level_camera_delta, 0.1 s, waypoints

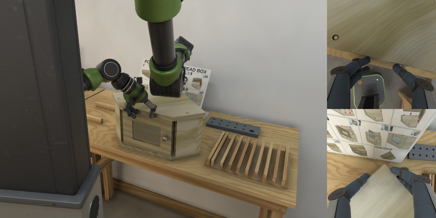R 54 459 1242, 17 94 31, 96 -8 -28, 52, tips 0 -35 145, 12 28 146, -12 41 147. L -71 466 960, 19 89 41, 96 -7 -29, 50, tips 0 34 146, 12 -33 147, -12 -33 147. Base. Camera 654, 1 42 91, 100 -2 0

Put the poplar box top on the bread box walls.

R496505490497498500485t500507499i500497499m500491499 L503498511504497498509t500508500i500493499m500492500 B499499500
